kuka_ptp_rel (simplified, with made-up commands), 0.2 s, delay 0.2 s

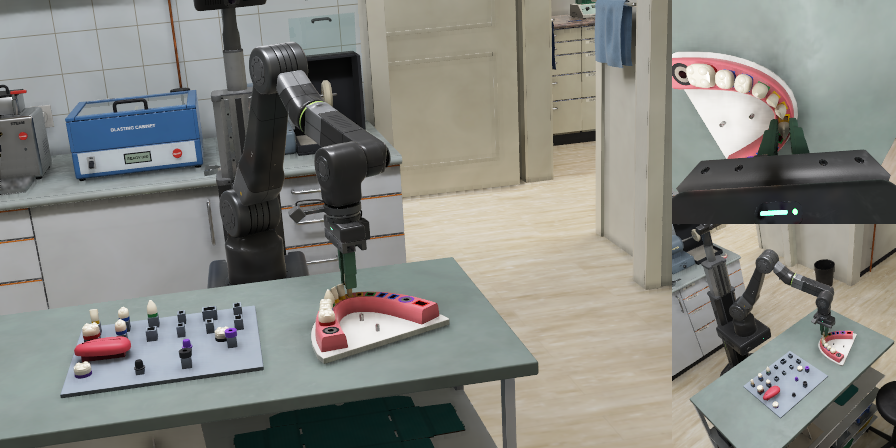R joints -25 39 66 0 75 103, 605 181 954, 0 0 -100, -98 -20 0, 15. Torso joints 377. Base. Camera 2191 44 1567, -95 7 -30, 10 99 -8

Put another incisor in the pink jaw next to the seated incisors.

PTP_REL {A1 0.04, A2 0.23, A3 0.37, A4 0.00, A5 -0.60, A6 -0.04}
GRIP(0.0)
